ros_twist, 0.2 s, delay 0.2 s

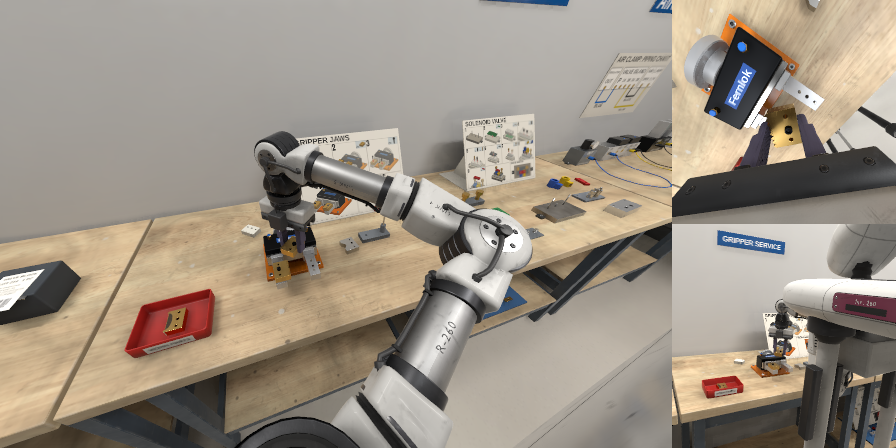R 659 -91 1012, 0 0 -100, -74 -67 0, 37. Base. Camera 250 -34 1384, 73 -31 -61, -39 -92 0

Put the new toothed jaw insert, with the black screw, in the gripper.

twist: {linear: {x: -0.037, y: -0.059, z: -0.046}, angular: {x: 0.02, y: -0.01, z: 1.35}}
gripper: {position: 0.027}
cmd_vel: {linear: {x: 0.000, y: 0.000}, angular: {z: 0.00}}
